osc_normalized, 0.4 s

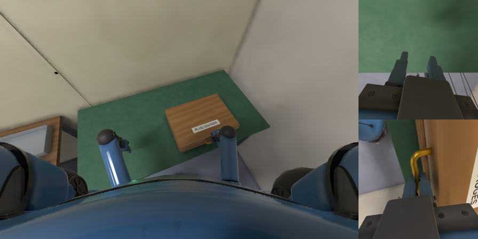R 397 -224 91, 17 7 -98, 91 37 18, 10. L 313 320 142, 1 0 -100, 18 -98 0, 40. Base. Head 0 60. Camera 95 1 903, 50 0 -87, 0 -100 0

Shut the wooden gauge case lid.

[-0.003, -0.001, -0.043, -0.006, 0.008, 0.000, 0.85, 0.000, 0.000, 0.000, 0.000, 0.000, 0.000, 0.15, 0.000, 0.000, 0.000, 0.000, 0.000]
